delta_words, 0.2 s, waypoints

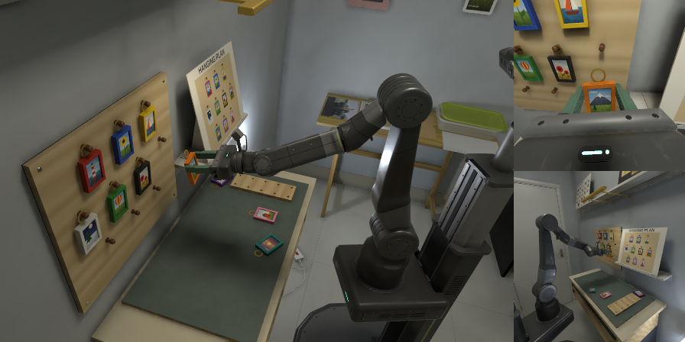R -148 620 880, -97 18 18, 17 -5 98, 57. Base. Camera 953, 3 59 81, 100 -6 0

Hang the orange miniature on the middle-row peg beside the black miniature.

R left 23 up 22 away 5 cw 4 tipleft 7 close 10
